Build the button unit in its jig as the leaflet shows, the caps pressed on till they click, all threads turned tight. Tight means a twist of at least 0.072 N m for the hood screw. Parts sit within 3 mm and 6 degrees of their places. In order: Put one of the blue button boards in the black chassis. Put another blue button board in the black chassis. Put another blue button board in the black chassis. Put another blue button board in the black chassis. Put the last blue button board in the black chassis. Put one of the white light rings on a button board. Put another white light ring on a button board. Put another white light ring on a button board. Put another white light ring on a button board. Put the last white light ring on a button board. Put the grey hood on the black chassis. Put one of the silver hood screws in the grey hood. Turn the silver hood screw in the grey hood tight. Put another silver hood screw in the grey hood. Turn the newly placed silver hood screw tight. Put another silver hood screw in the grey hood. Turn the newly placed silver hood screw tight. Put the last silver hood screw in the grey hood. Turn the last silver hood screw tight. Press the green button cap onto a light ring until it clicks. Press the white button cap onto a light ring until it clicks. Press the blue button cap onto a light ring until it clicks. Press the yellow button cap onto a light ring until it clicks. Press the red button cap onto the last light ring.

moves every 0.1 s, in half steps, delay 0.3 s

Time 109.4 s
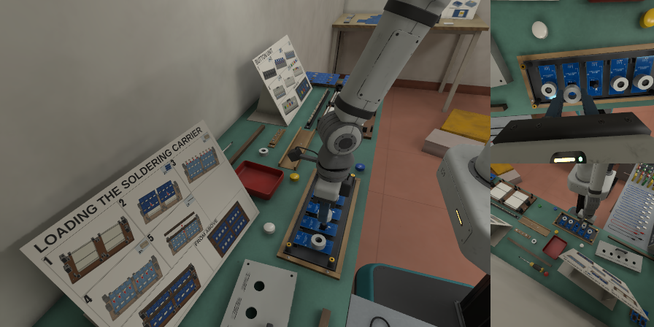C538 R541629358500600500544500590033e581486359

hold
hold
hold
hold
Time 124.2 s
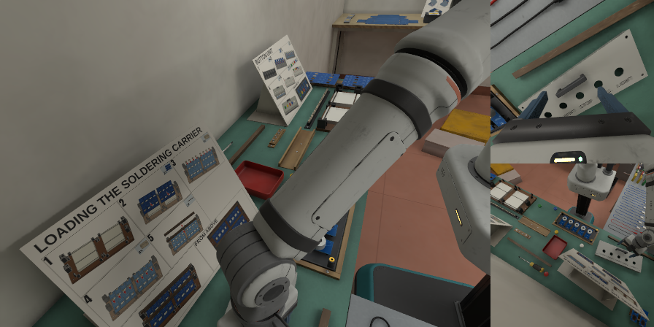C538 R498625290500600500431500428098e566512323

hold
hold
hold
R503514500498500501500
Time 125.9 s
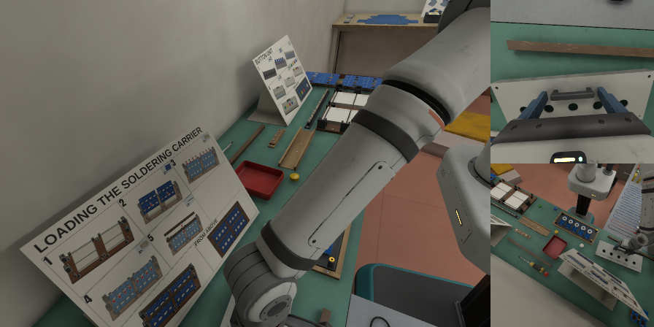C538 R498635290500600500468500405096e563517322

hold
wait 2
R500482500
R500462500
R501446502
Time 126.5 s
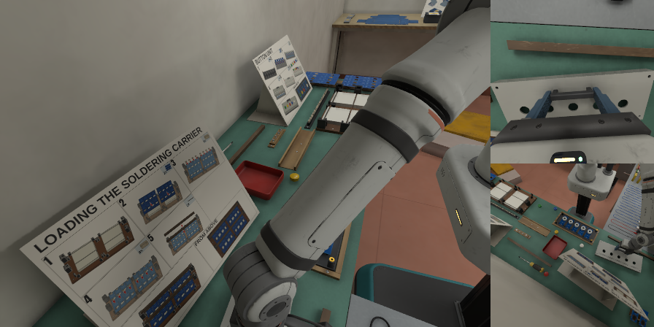C538 R498635290500600500468500405079e563517322

R503442500
R500454500
R500472500
R500488500
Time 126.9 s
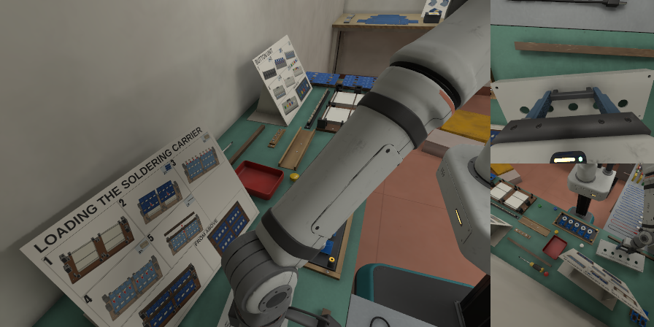C538 R498628290500600500468500405079e565513323

hold
hold
R507498507501514502500
R514498512501530502500
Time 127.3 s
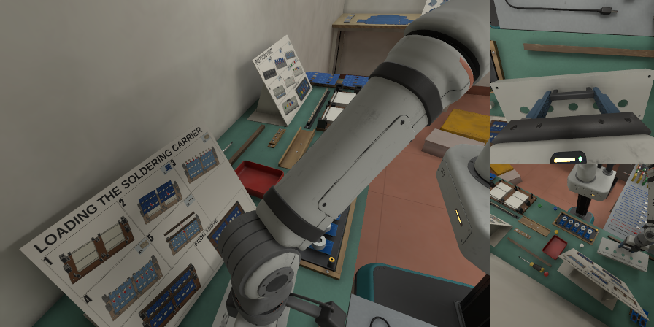C538 R498621290500600500468500405079e567509324

R517496517500538500500
R518498519500538500500
R518500522500536500500
R521498522500536500500
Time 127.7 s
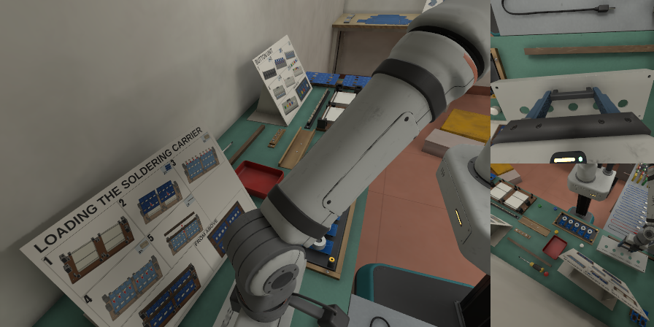C538 R500621291500600500458500409079e568508324

R524498524500536500500
R524498524500536500500
R524498527500536500500
R525498529500536500500
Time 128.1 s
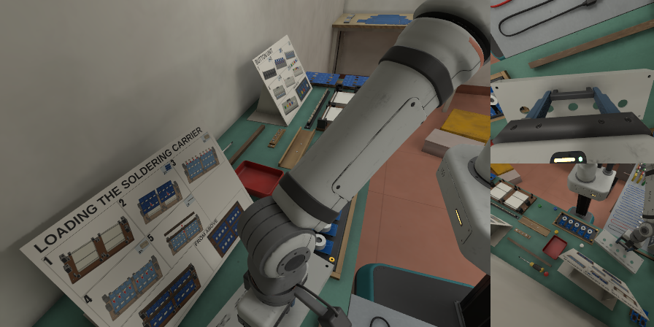C538 R504621296500600500434500425079e570504327

R525498529502536499500
R526498530502536499500
R525498532500536500500
R526500533500538500500
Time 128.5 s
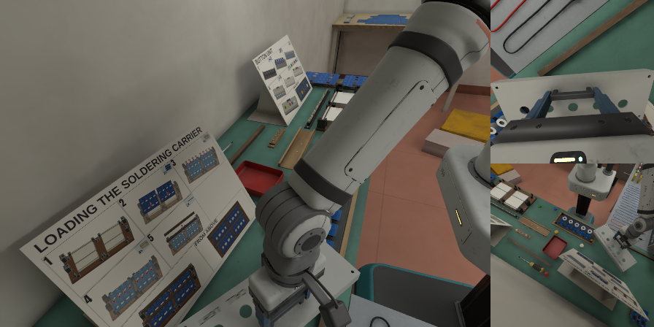C538 R509621302500600500416499446079e573500330

R527498535500538500500
R527498535500536500500
R525498536500536500500
R526500538502536499500
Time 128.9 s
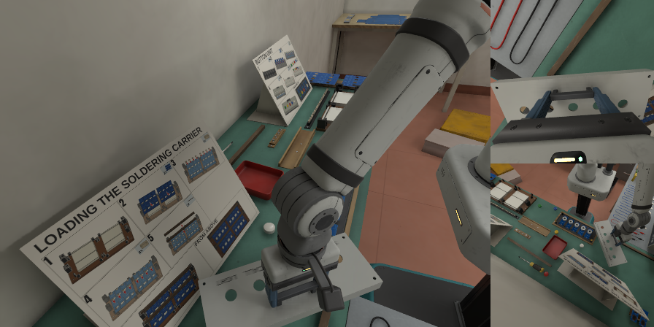C538 R515621309500600500404500473079e575496333

R525500539502536499500
R523498540500536500500
R523498540500536500500
R523498540500536500500
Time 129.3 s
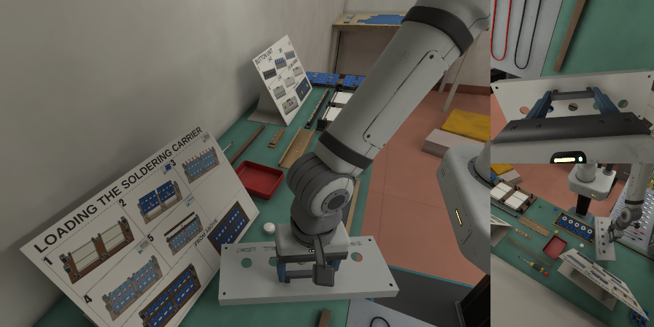C538 R521621317500600500400500501079e578492337

R522498541502536499500
R520498542502538499500
R518498543500538500500
R517500542500534500500
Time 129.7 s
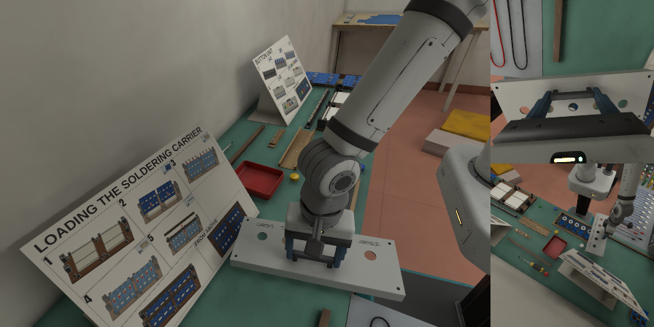C538 R526621325500600500404500529079e581488342

R510498525500520500500
R503498508
hold
hold
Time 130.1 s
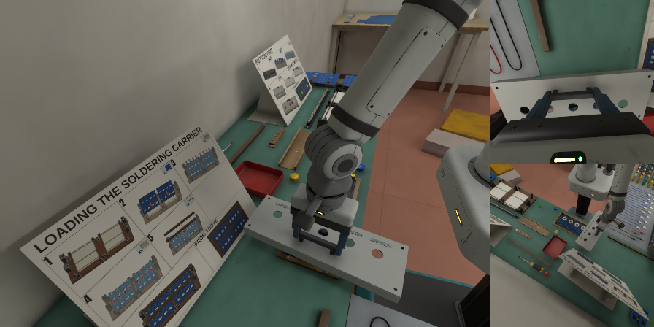C538 R530621335500600500416500554079e582486347

R505498518500516500500
R512498538500532500500
R515498546500538500500
R514500544502536499500
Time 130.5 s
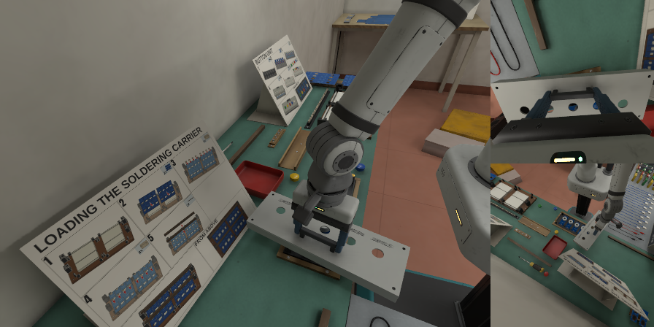C538 R530621336500600500417500556079e583486347

R511500544502536499500
R511498544500538500500
R511498544500538500500
R510498542500536500500
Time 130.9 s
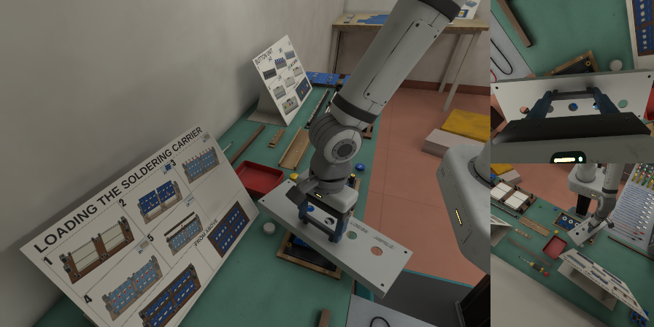C538 R533621344500600500435500576079e584484352

R507498541500536500500
R507498541500536500500
R508500539502536499500
R506500537502536499500
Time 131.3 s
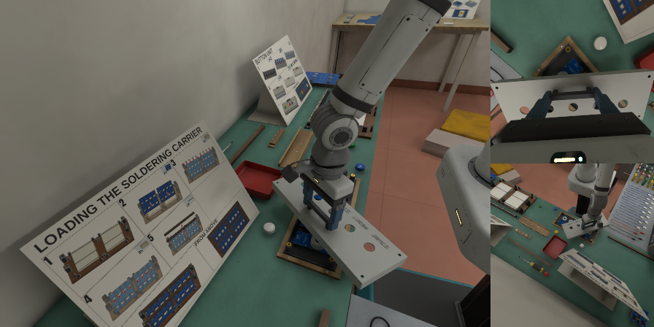C538 R535621354500600500459500591079e585483357

R505498535500536500500
R505498535500538500500
R504502534500538500500
R503508532500536500500
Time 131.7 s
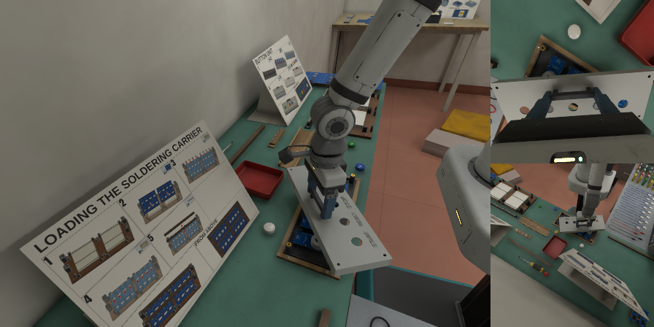C538 R537621362500600500486500599079e585483361

R504508529500536500500
R504508527500536500500
R504508524500536500500
R503508522500534500500
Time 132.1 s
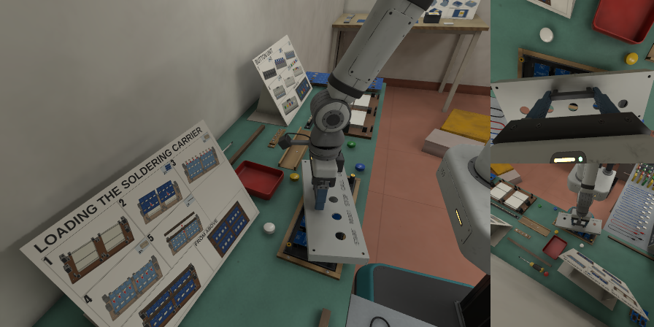C538 R537622370500600500515500599079e585483366

R502504513500520500500
hold
R500500500
hold
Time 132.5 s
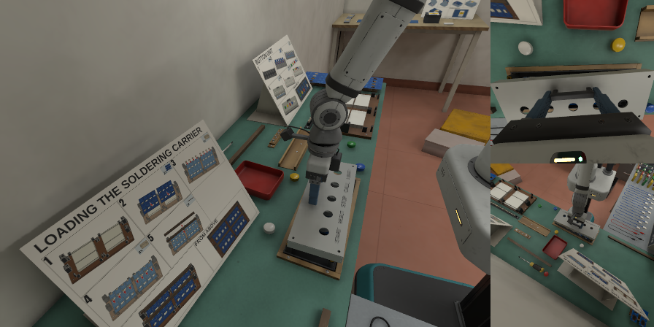C538 R538624375500600500541500591079e584484369

R500498500500502500500
hold
hold
hold
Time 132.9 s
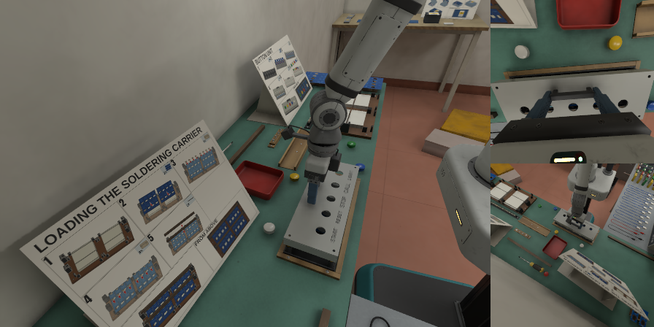C538 R538625376500600500544500590079e584484369

hold
R502502499
R500506497
R500508497
R502510499
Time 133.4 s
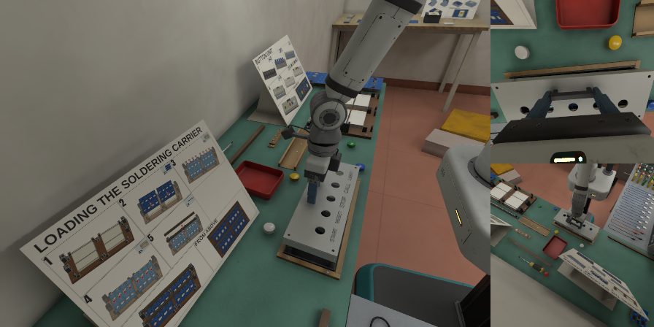C538 R538624376499600500544500590079e584484369

R502510499
R500510500497498500500
R500514500
R500498500499500498500
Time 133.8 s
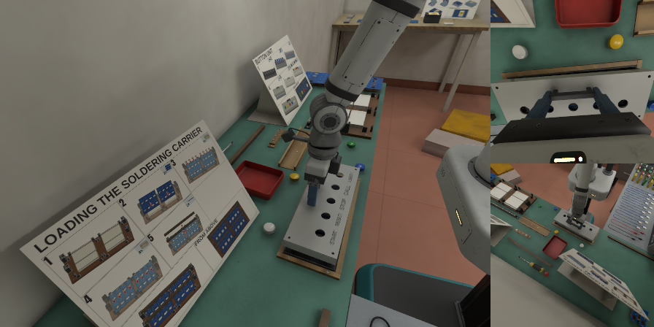C538 R538626375500600501544499590079e582485369

hold
hold
hold
hold
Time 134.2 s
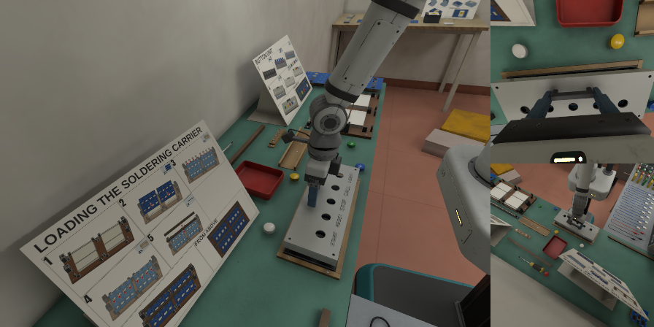C538 R538626375500600501544499590079e582485369

hold
R500494500498500501513
R501490502
R501490502
R500492500
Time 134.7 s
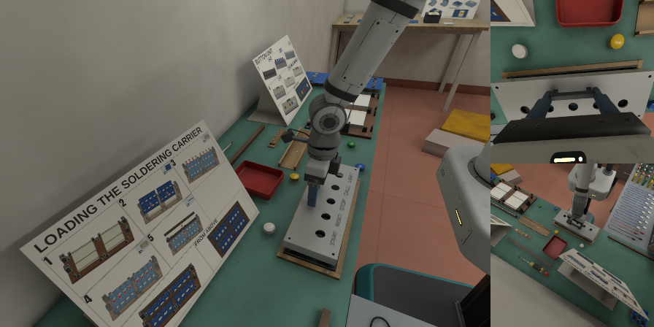C538 R538626375500600501544499590079e582485369

hold
hold
hold
hold
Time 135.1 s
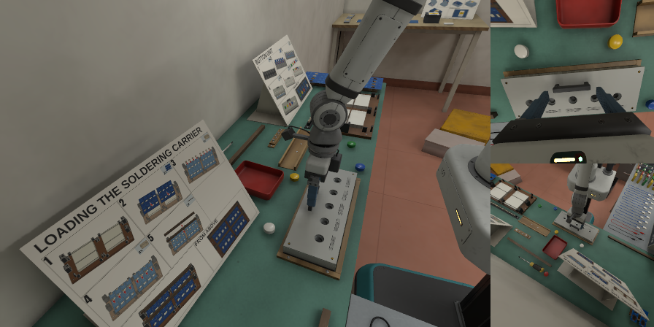C538 R538625375500600500544500590092e583484369

hold
R500486503500498500460
R498474511500494500460
R493482535500486500460
R487498558500474500500
R482506571500468500460
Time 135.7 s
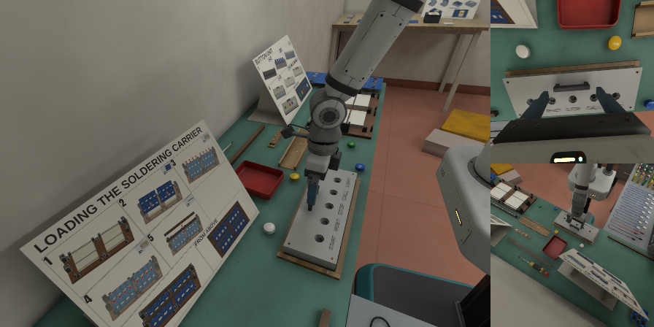C538 R538622376500600500543500590092e584484369

R482506576500466500460
R482506579500464500460
R480506580503464500462
R482506579503464500500
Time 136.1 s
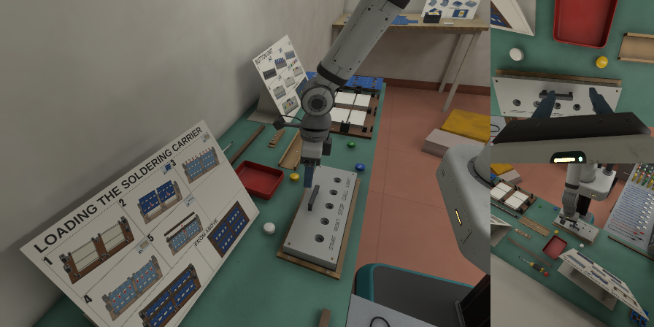C538 R535622389500600499524501597061e585484375

R482506576500464500500
R481506577500464500500
R480506580503464500500
R482504579503466500500
